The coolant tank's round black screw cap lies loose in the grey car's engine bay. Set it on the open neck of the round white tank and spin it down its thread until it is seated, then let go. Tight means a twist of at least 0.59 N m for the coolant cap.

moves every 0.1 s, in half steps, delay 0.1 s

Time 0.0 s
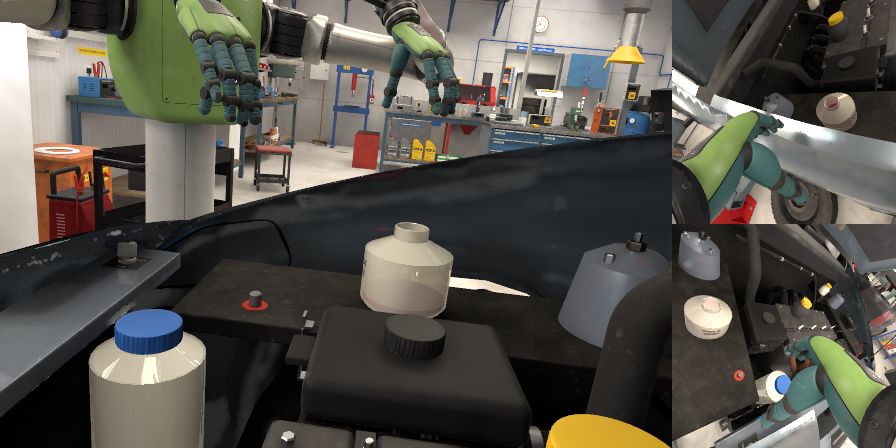C514 R467508418501600500565500424096t515488623i521606624m504606625r487607622l472604602e372482408 L532503475500600500435500576096t515512623i521394624m504394625r487393622l472396602e555480566

hold
R510504492t500505501i500495501m500495500r500495500l500497502 L500494506
R527508479 L503484518
R554516460500498500500i500495501m500495500r500495500l500497502 L506476538
R580524442500496500500t500503501m500499500r500497500l500497502 L509470558
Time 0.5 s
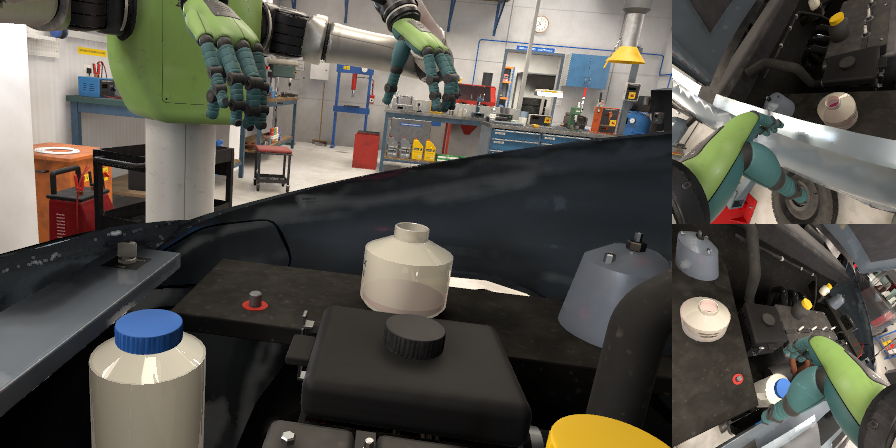C514 R475510411500600501565500424092t515493624i521600625m504601625r488601622l472601604e376483408 L533499481500600500435500576096t515512623i521394624m504394625r487393622l472396602e555479569

R591530432500496500500t500509502i500495501m500498500 L511470572
R595532428498496500500t500502500i500499500m500498500e572508503 L509476576
R595536428498496500500t500506501i500498500r500499500e576506507 L509486574
R593536430498496498500t500511501i500495501m500496500e579506511 L509492566
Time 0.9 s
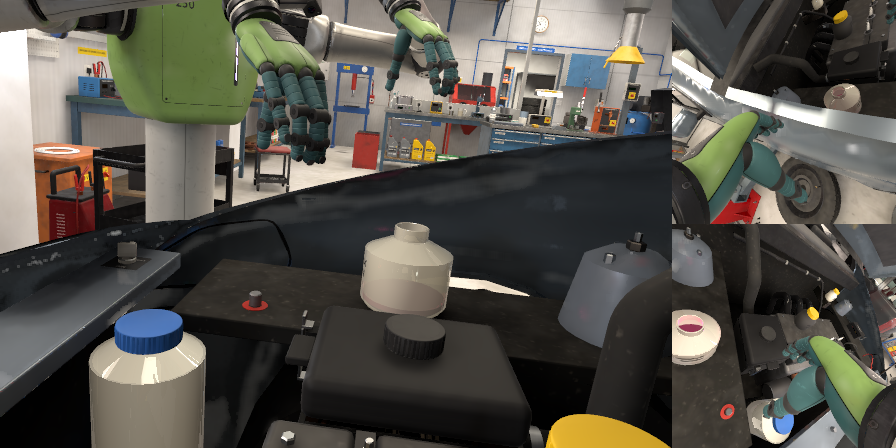C514 R493517398500600501567501426085t515498625i521598626m504599625r488600622l472599605e392485409 L535495495501600500435500576096t515512623i521394624m504394625r487393622l472396602e553475587

R591540430t500497499i500501499m500499500 L508496552
R591542430498498498500i500502499 L506500534
R591550432498496500500i500504499 L503500518
R587554434498496500500 L500500506
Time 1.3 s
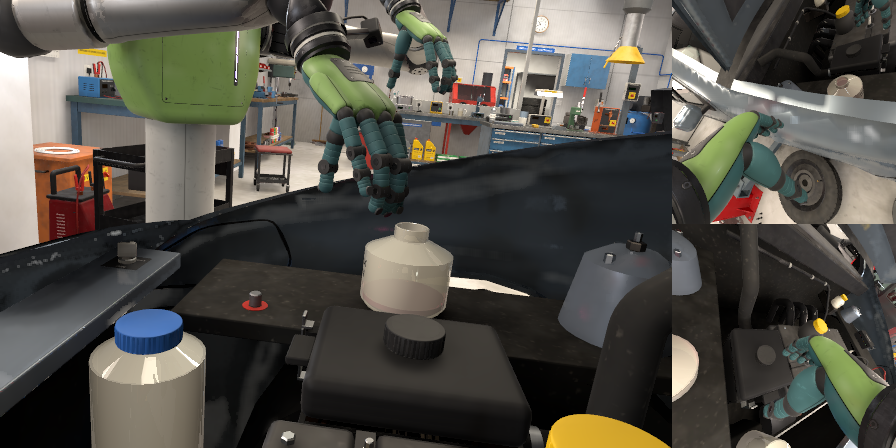C514 R513526383499600501569501428087t515496624i521598625m504598625r488599622l472599605e412487414 L536494503501600501435500576096t515512623i521394624m504394625r487393622l472396602e550474597

R577560441498496498500
R564564453
R541558470496498498500
R521544485
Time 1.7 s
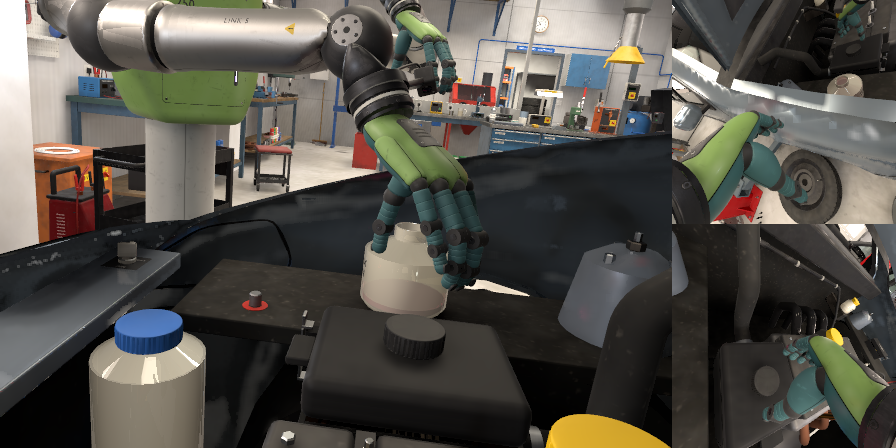C514 R527539373499600501571501430088t515495624i521599625m504598625r488599622l472599605e431489425 L536494503501600501435500576096t515512623i521394624m504394625r487393622l472396602e550474597

R508526494
R502510498
hold
hold
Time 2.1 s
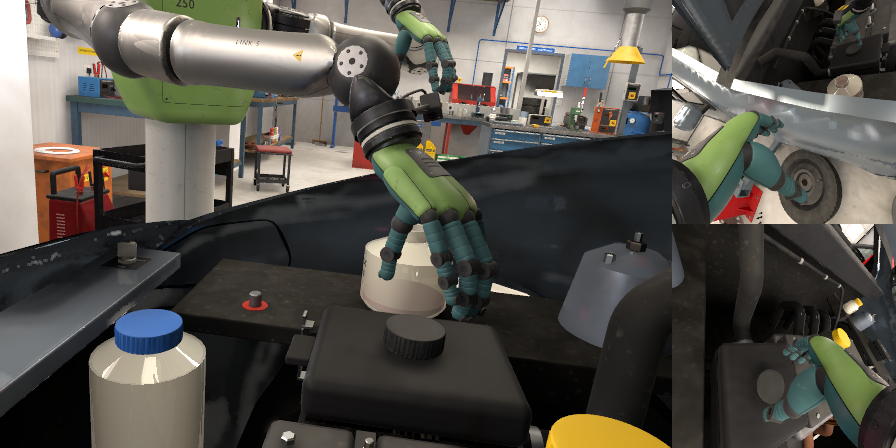C514 R528543372500600500571500430088t515495624i521599625m504598625r488599622l472599605e433490426 L536494503500600501435500576096t515512623i521394624m504394625r487393622l472396602e550474597

R500502500
hold
hold
R500502500t500502500i500499500m500499500l500501499
R498514500t500506500i500495500m500495500r500495500l500498501
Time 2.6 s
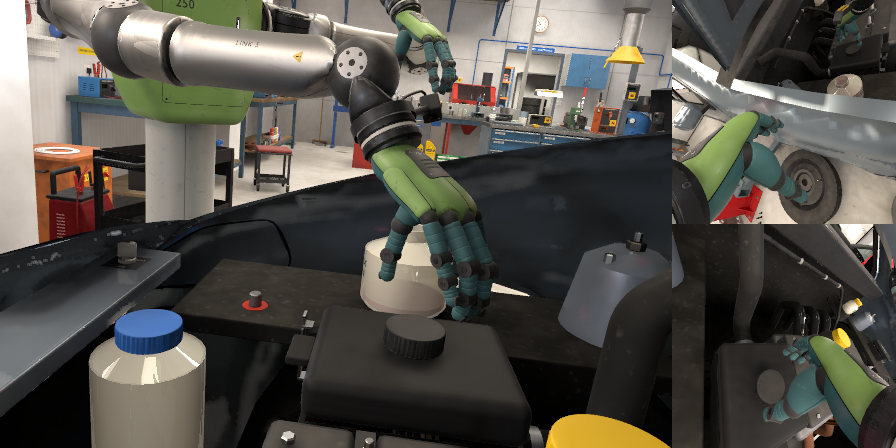C514 R528543372500600500571500430088t515495624i521598625m504598625r488599622l472599605e433490426 L536494503500600501435500576096t515512623i521394624m504394625r487393622l472396602e550474597

R498530498i500495500l500499500
R498542498t500506500i500495500m500495500r500495500l500501500
R498542500t500506500i500495500m500495500r500495500l501500500
R498536502t500506500i500495500m500495500r500495500l501496502
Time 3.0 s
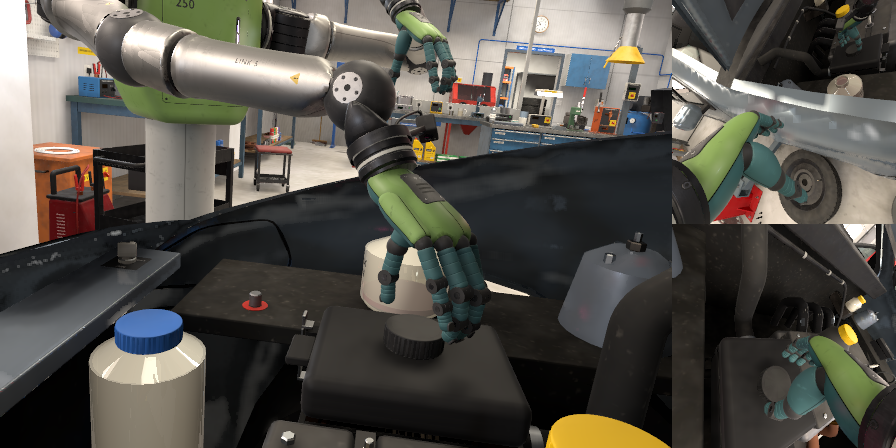C514 R527551372500600500571500430074t515503624i521592625m504592625r488593622l472599605e434493428 L536494503500600501435500576096t515512623i521394624m504394625r487393622l472396602e550474597

R500528500t500505500i500495500m500495500r500495500l500498501
R500516500t500505500i500495500m500495500r500495500l500498501
R500506500t500505500i500495500m500495500r500495500l500496502
Rt500505500i500495500m500495500r500495500
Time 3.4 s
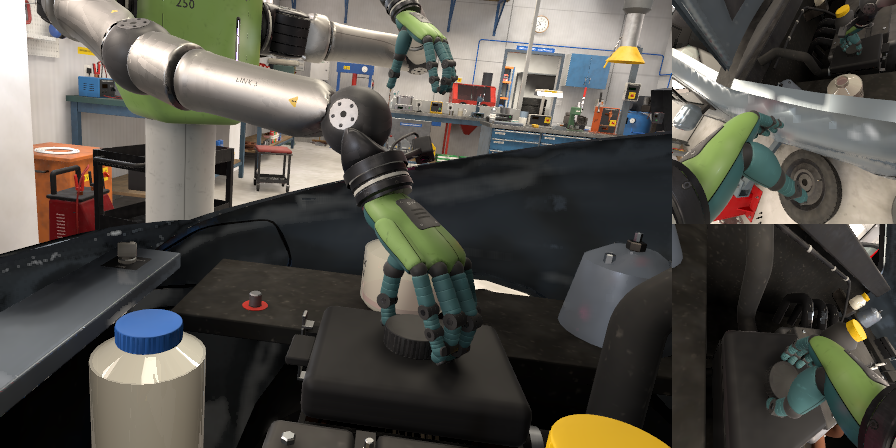C514 R527555372500600500571500430059t515510624i521585625m504585625r488586622l472594607e435495430 L536494503500600501435500576096t515512623i521394624m504394625r487393622l472396602e550474597

Rt500504500i500495500m500495500r500495500l500496502
Rt500504500i500495500m500495500r500495500l500497501
Rt500499500i500495500m499500500r500495500l500496501
Ri500499500m500499500r500495500l500495500
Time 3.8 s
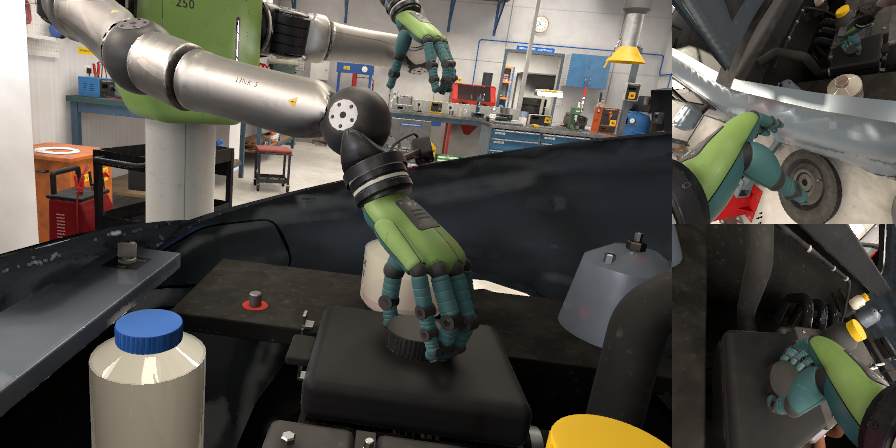C514 R527555372500600500571500430055t515511624i521580625m504582625r488580622l473588609e435495430 L536494503500600501435500576096t515512623i521394624m504394625r487393622l472396602e550474597

Rt500515498i500494499m500496499r500496500l500492500
Rt502532494i500487498m501492498l499493499
Rt503541489i500480496m500489497
Ri499479496m500487497
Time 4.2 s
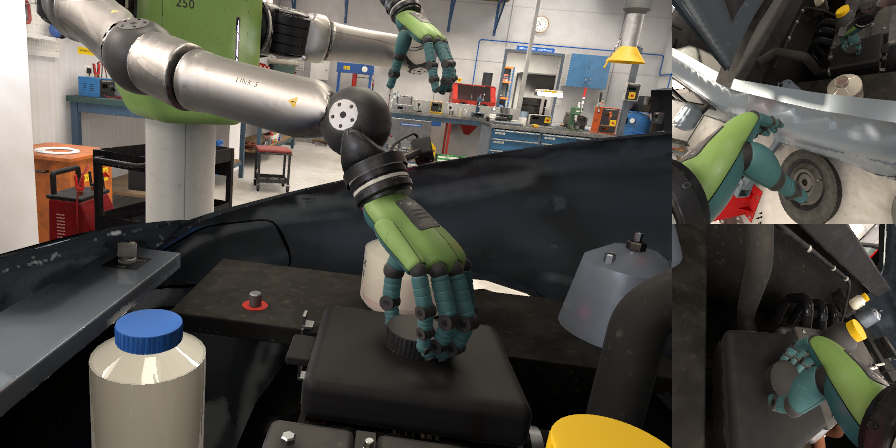C514 R527555372500600500571500430051t516515624i522580625m504583625r488577622l472578610e435495430 L536494503500600501435500576096t515512623i521394624m504394625r487393622l472396602e550474597

Rt503539489i499476496m500484497r500494499l500498500
Rt503538489
Ri499476495
Rt502539488i499477495l500499500
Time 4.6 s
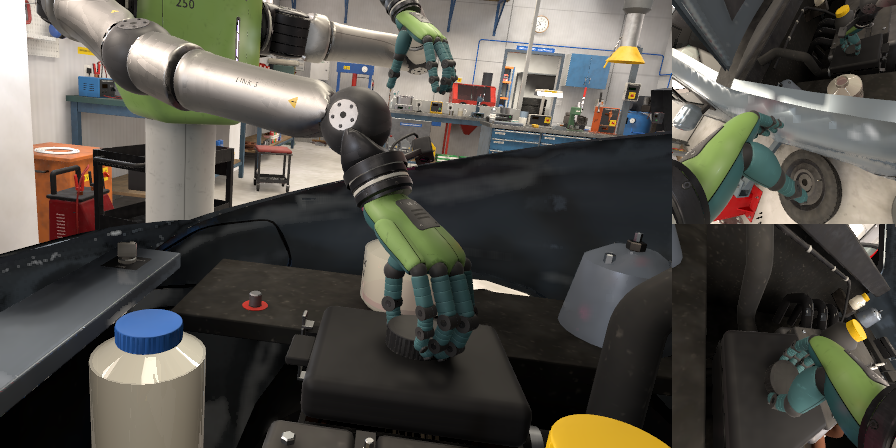C514 R527555372500600500571500430051t517514624i521579626m503581625r487575621l472577610e435495430 L536494503500600501435500576096t515512623i521394624m504394625r487393622l472396602e550474597

hold
R500498500
R500484502
R500464506500496500500
R501440522502470500500e467480467
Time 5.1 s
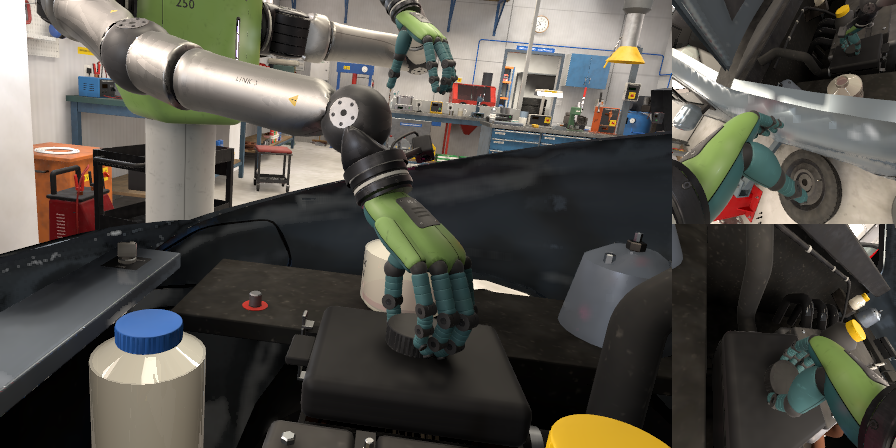C514 R527552372500600500571500430051t517514624i521579625m503581625r487575621l472576609e434494428 L536494503500600501435500576096t515512623i521394624m504394625r487393622l472396602e550474597

R504424540502444500500
R503426558500428500500t500540488m501486497r501495499
R505438574502424500500
R506450584502420502500
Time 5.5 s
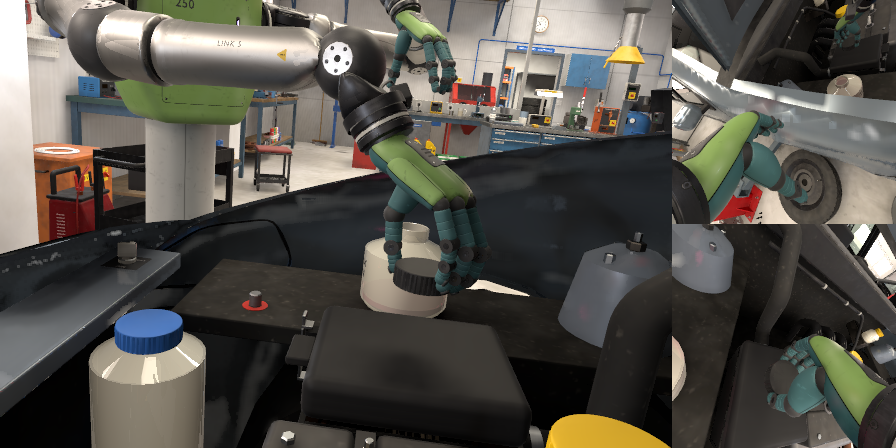C514 R528536385500600500596500473051t516514624i521579625m503581625r488575621l472576609e426491422 L536494503500600501435500576096t515512623i521394624m504394625r487393622l472396602e550474597

R506462588502422502500
R506472594502422500500
R508480598502422500500
R509490602502420500500
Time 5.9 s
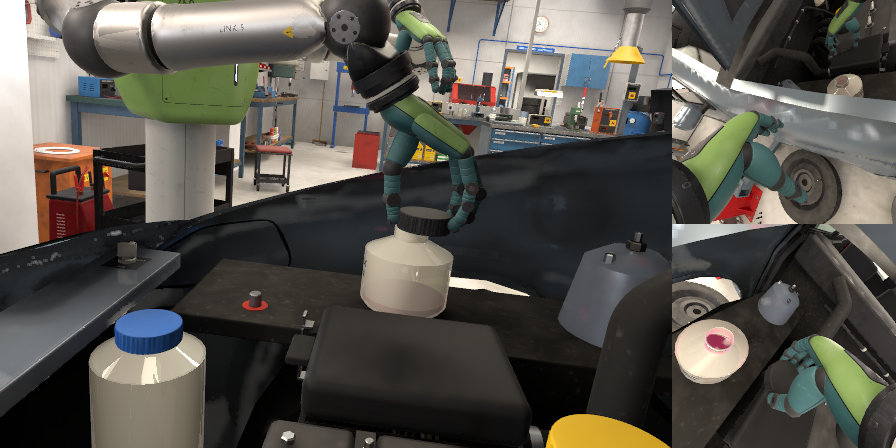C514 R529530402500600499597500524051t516514624i521579625m503581625r488575621l472576609e429491423 L536494503500600501435500576096t515512623i521394624m504394625r487393622l472396602e550474597

R508498598502424502500e543490528
R506512588502428502500
R505520572502440500500
R504524548502462500500
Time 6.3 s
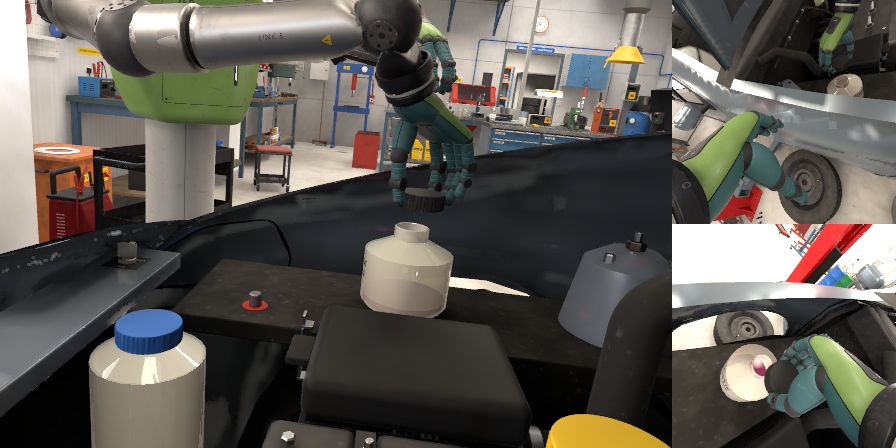C514 R530531423501600499567500574051t516514624i521579625m503581625r488575621l472576609e438490430 L536494503500600501435500576096t515512623i521394624m504394625r487393622l472396602e550474597

R501522524502482502500
R500516508
hold
R500502500
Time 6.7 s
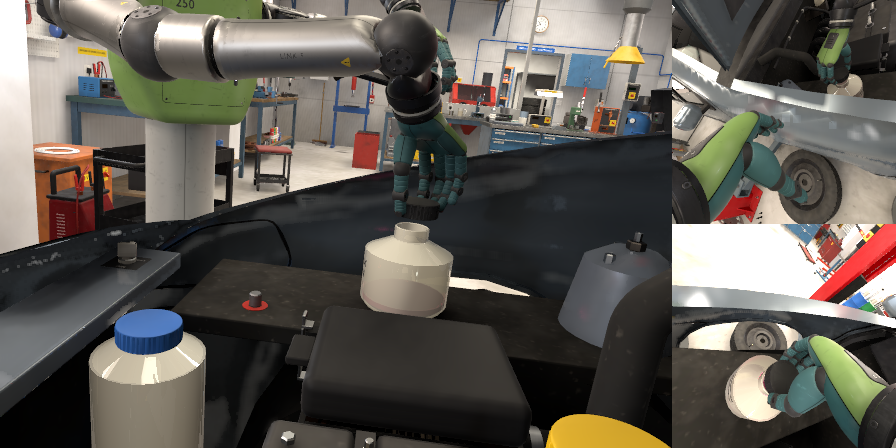C514 R531534427500600500561500579051t516514624i521579625m503581625r488575621l472576609e440490432 L536494503500600501435500576096t515512623i521394624m504394625r487393622l472396602e550474597

Rt499540488m502486497r500496499
hold
hold
R500502500
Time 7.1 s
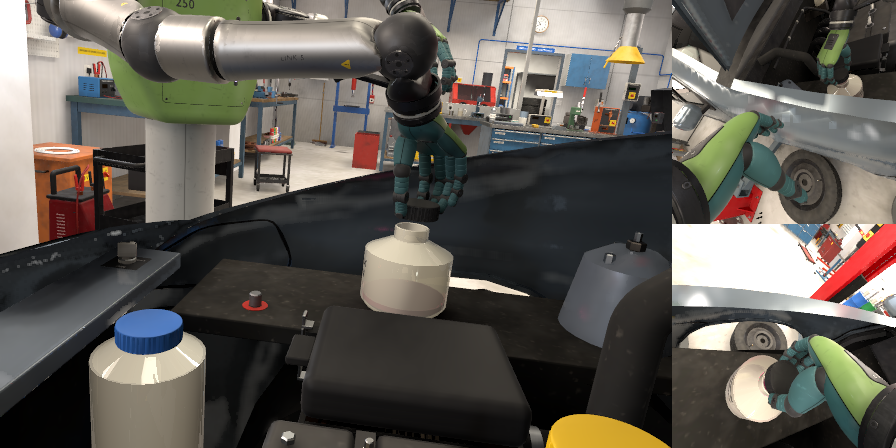C514 R531534427500600500561500579051t514514624i521579625m504582625r487576621l472576609e440490432 L536494503500600501435500576096t515512623i521394624m504394625r487393622l472396602e550474597

R498506500498498500500
R498510500498496500500
R498512502500496502500t503539488i499478495m500485497
R498512502500496502500
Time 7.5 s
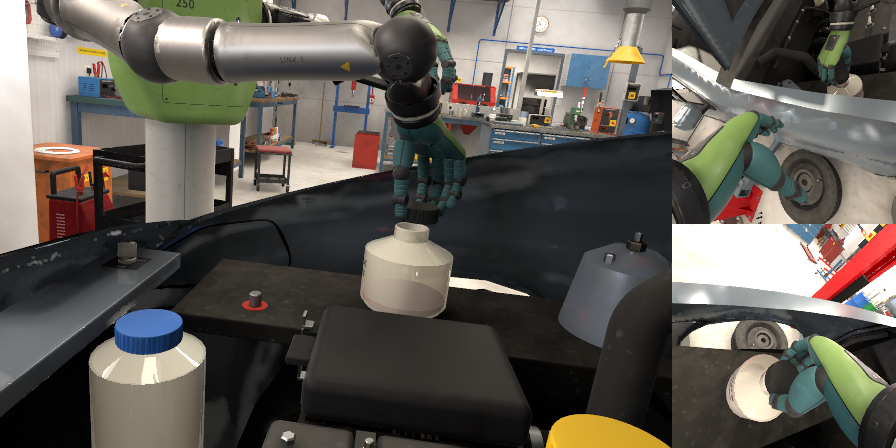C514 R530536427499600499559501581051t514514624i521579625m504582625r487576621l472576609e441491433 L536494503500600501435500576096t515512623i521394624m504394625r487393622l472396602e550474597

R500510500
R500510500
R500512500
R500512500
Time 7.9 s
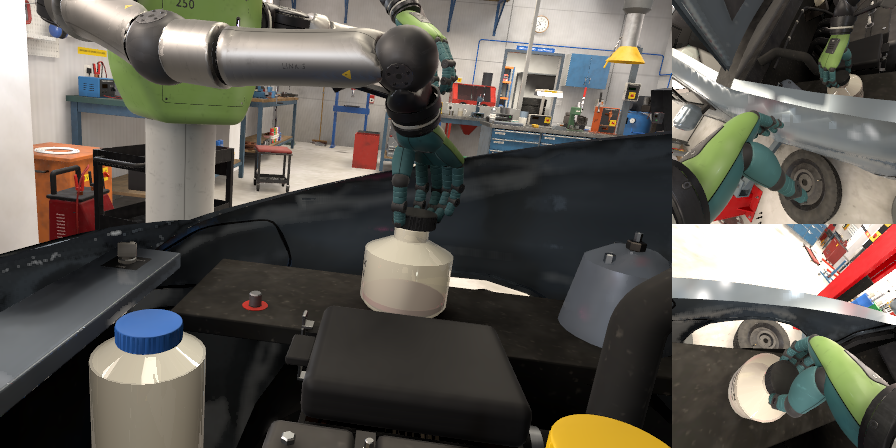C514 R530539427499600499558501581051t514514624i521579625m504582625r487576621l472576609e441492434 L536494503500600501435500576096t515512623i521394624m504394625r487393622l472396602e550474597

R500512500
R500512500
R500512500
R500510500e500496500
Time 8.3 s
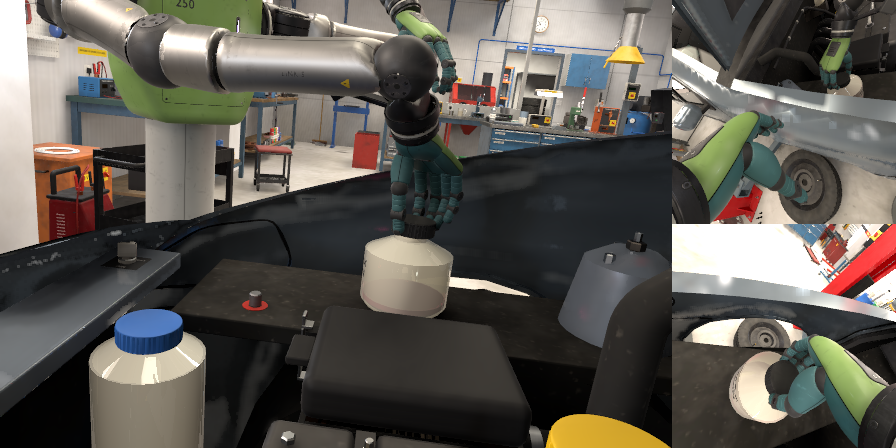C514 R530541427499600499559501581051t514514624i521579625m504582625r487576621l472576609e442493434 L536494503500600501435500576096t515512623i521394624m504394625r487393622l472396602e550474597

R500510500e500494498
R502510500e500496500
R500500500e500500502
hold
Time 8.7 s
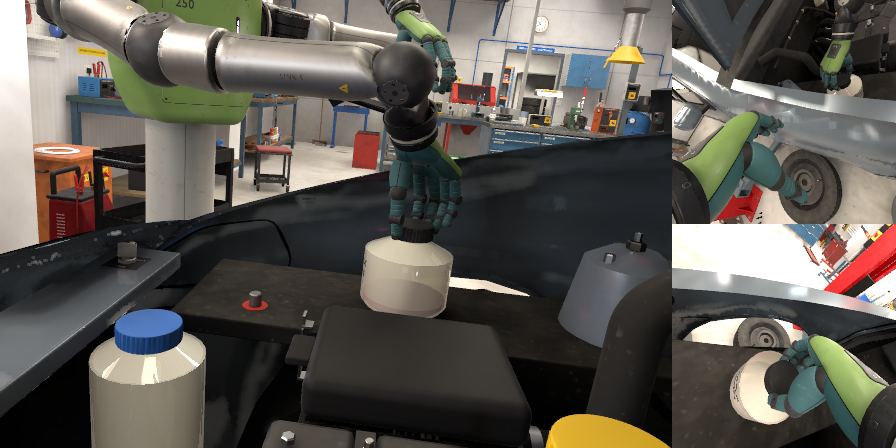C514 R530542427499600499558501581051t515514624i521578625m504581625r487574621l472576609e441492434 L536494503500600501435500576096t515512623i521394624m504394625r487393622l472396602e550474597

hold
hold
hold
hold
R502502500498518500500
